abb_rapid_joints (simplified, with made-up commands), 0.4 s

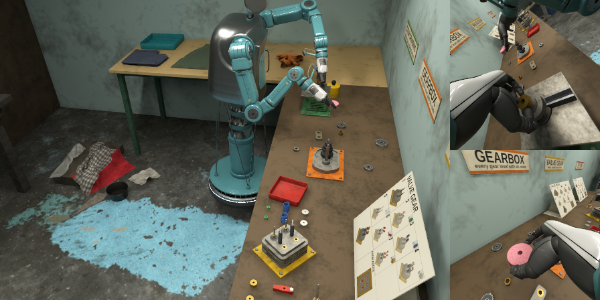R joints 18 13 0 132 -7 -91 80, 517 -302 195, 63 31 -71, 43 -90 -1, 34, tips 15 13 124, 14 79 125, 6 45 62. L joints 109 25 -116 105 90 -31 7, 453 -5 153, 1 0 -100, -30 95 0, 20, tips 16 -22 106, 17 -71 108, 6 -43 74. Torso joints 307. Base. Camera 458 -1973 1086, -23 78 -58, 97 24 -5
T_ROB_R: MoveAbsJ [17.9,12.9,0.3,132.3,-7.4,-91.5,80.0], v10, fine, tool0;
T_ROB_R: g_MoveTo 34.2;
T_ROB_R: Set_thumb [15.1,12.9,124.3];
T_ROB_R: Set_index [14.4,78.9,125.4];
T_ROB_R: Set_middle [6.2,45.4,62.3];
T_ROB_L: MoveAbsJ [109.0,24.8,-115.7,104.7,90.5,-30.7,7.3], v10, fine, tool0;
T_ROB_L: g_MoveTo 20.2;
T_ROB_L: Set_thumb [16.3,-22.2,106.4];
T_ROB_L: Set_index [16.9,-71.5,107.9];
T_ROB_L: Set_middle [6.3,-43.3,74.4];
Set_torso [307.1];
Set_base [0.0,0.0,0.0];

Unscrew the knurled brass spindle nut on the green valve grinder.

T_ROB_R: MoveAbsJ [17.8,12.9,0.4,132.3,-7.3,-91.4,80.0], v10, fine, tool0;
T_ROB_R: g_MoveTo 19.3;
T_ROB_R: Set_thumb [16.7,32.0,121.3];
T_ROB_R: Set_index [16.5,59.2,121.5];
T_ROB_R: Set_middle [6.2,45.0,62.6];
T_ROB_L: MoveAbsJ [91.3,21.6,-92.5,85.4,114.0,-60.2,-54.4], v300, fine, tool0;
T_ROB_L: Set_thumb [16.4,-22.3,106.4];
T_ROB_L: Set_index [16.1,-71.5,107.9];
T_ROB_L: Set_middle [6.3,-43.4,74.5];
